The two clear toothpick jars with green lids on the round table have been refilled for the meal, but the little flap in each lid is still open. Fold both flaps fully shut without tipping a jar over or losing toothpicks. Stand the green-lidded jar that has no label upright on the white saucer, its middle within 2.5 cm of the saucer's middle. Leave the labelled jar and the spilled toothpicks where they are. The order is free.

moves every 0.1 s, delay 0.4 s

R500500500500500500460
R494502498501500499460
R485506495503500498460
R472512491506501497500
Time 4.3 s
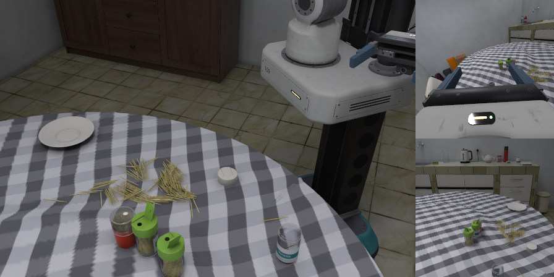C536 R578585420427507432433512573110e600494486

R461517488509502495460
R453520486510502493460
R450521485510502492460
R449522485509502492460
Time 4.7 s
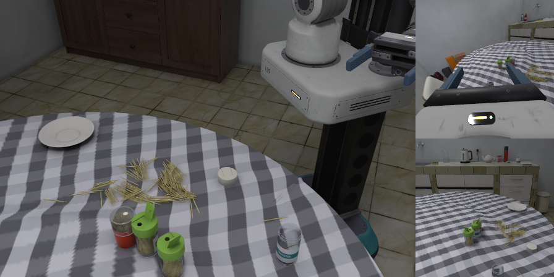C536 R574587419427510432433512574097e598494485

R450522485509502492460
R450522485508502492460
R450521484508502492460
R450521484508501492462
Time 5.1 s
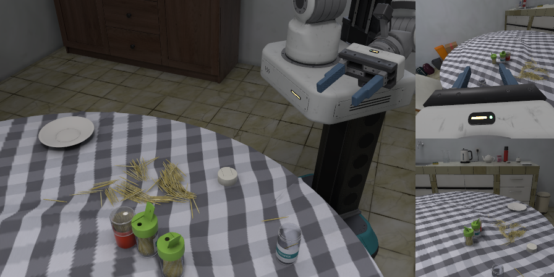C536 R554595412427526437437507577061e587493481

R450520484507500492500
R450521484506499493500
R450521483506498493500
R450521483507497493500
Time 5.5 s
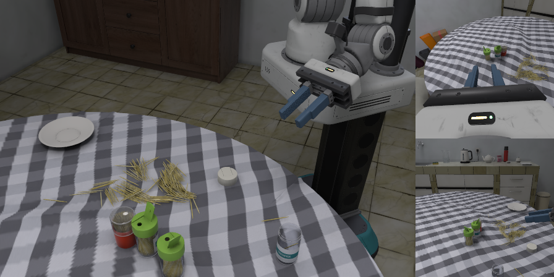C536 R533604405429541443439505579025e575495476

R450520483507496494500
R451520483506495495500
R451520483506494495500
R452520484506494496500
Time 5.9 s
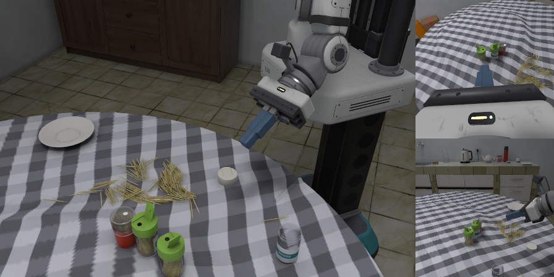C536 R512613398434553446438503579000e561498471

R454519484505495497500
R462515486503497498500
R472510490
R484505495500501500500
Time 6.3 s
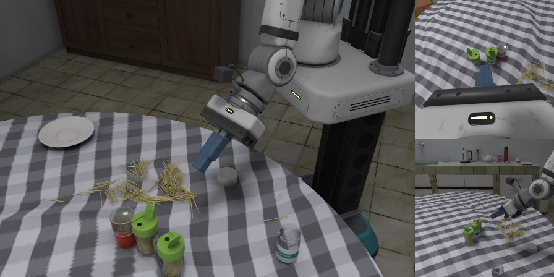C536 R489622390443564448432500574000e543506465

R494502498
R499500499
hold
hold
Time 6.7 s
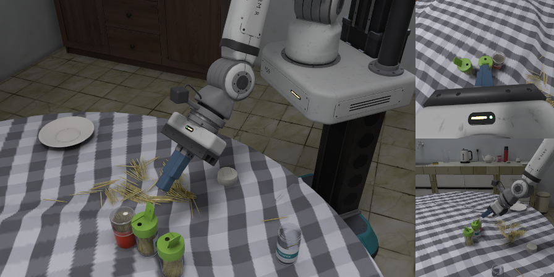C536 R476627386446566448430499572000e536511462

R500504499
R499510498
R497513496
R496510496
R495505496
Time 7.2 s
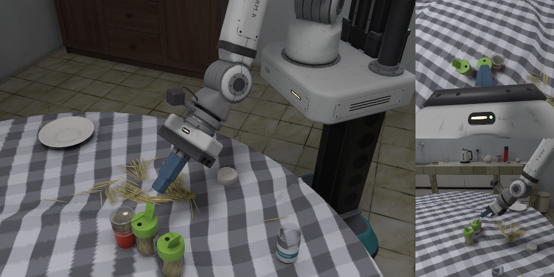C536 R476627386445566449431499573000e535512462

R496501496
R497501497
R498500498
R498499499499500501500
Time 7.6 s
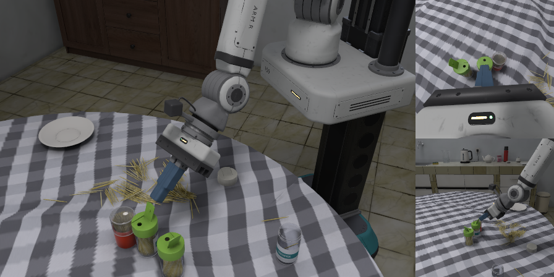C536 R474632384445566449431499573000e533516459

R499498499
R499499499
R499498498
R498499499
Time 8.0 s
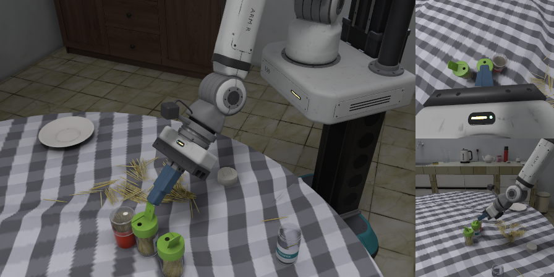C536 R473632383445566448431499572000e532517458

R499499499
R499499499
R499499499
R499499499499501500500
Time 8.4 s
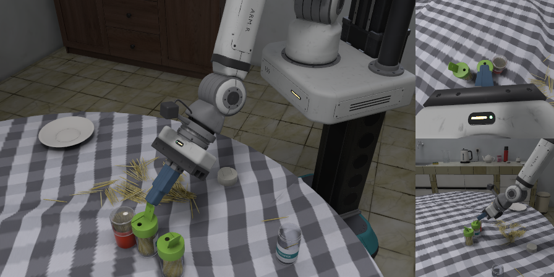C536 R473631383445565448431499572000e532517458

R499499499
R498499499
R498499498
R498499498
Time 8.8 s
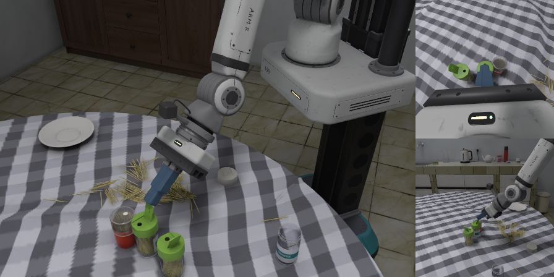C536 R472631382445565448431500573000e532517458

R498500498
R498500498499500501500
R497500498
R497500497
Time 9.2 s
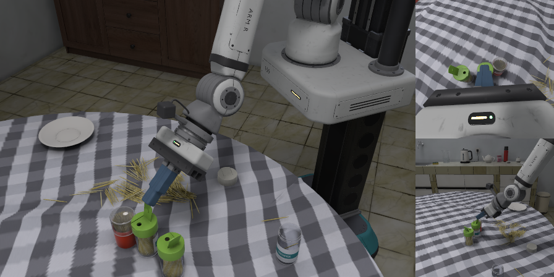C536 R471631381444565448432500573000e532517458

R497500497
R498501498
hold
hold
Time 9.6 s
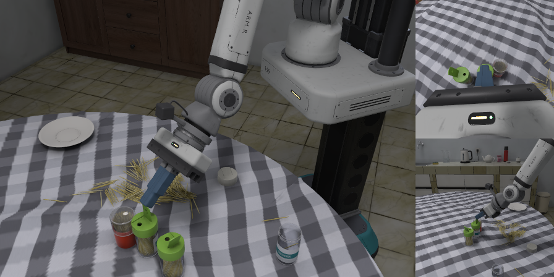C536 R470631380444564447432500573000e531518458

hold
hold
R498500499
R497501497
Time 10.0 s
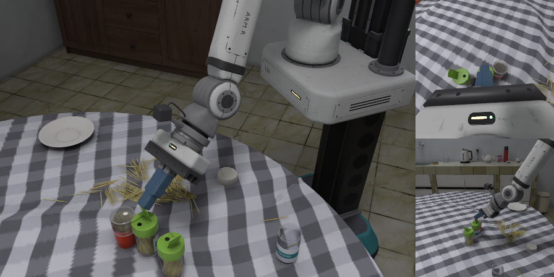C536 R470631380444564447432500573000e531519457

R496502497499501500500
R497503497
R497503497
R497503497
R497503498
R497503498
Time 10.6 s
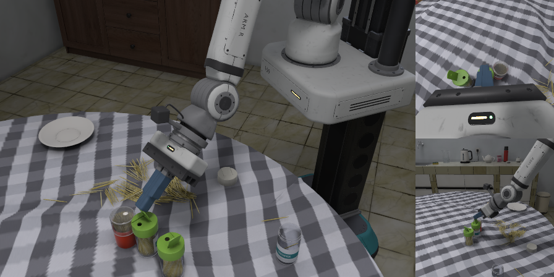C536 R468632379444564447432500573000e530520457

R498504498
R498504498
R498504498
R498505499
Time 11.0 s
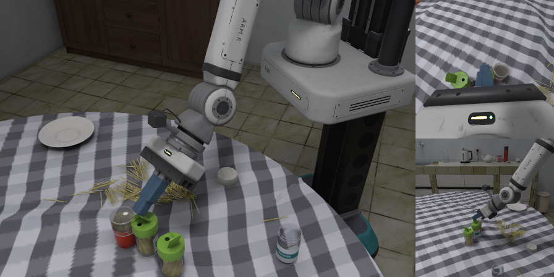C536 R467633378443563447432501574000e529522455

R499506499
R500505499
R500504500
R500503500
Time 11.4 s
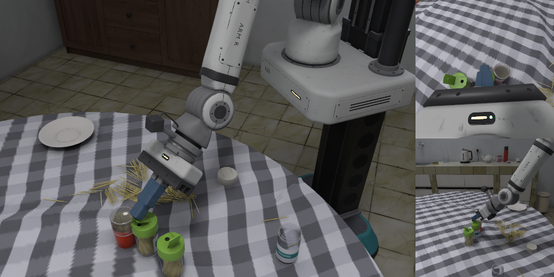C536 R466635377443563447432501574000e528523454

R500503500
R500503500
R500503500
R500500500
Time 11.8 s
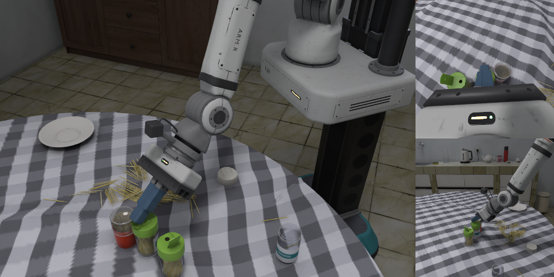C536 R466637377443563447432501574000e528525454

hold
hold
hold
hold
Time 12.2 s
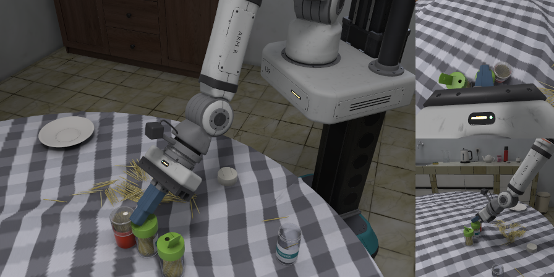C536 R466638376443563447432501574000e527525453

hold
R501492501
R502482502
R502470502
R501467501
R500477500
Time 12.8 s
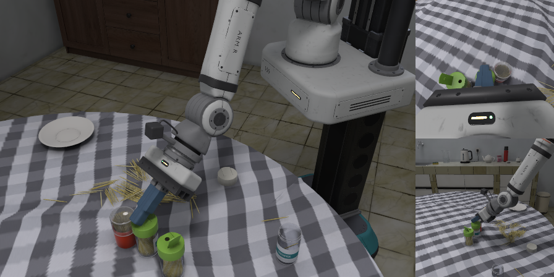C536 R466637377443563447432501574000e528524454

hold
hold
hold
hold
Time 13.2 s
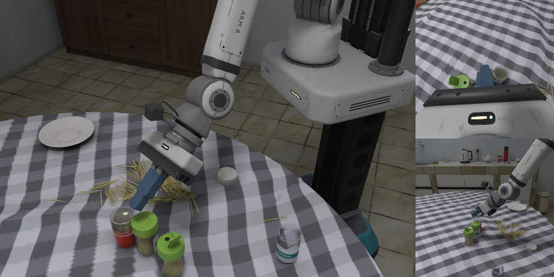C536 R466627377443563447432501574000e531518458

R501500499502498500500
R503501495505494500500
R505502491509487501500
R507504487513479502500
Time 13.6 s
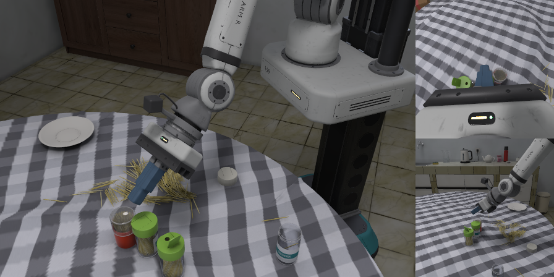C536 R466625377443563447432501574000e531517459

R509504486516472503500
R512502487518467503500
R513500489519463504500
R513499492518462504500
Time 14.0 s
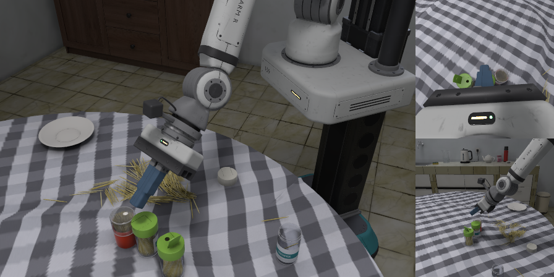C536 R468626374452569446420491560000e530518458

R513497495515462504500
R511496499513465504500
R509495502510470503500
R507496503507477502500
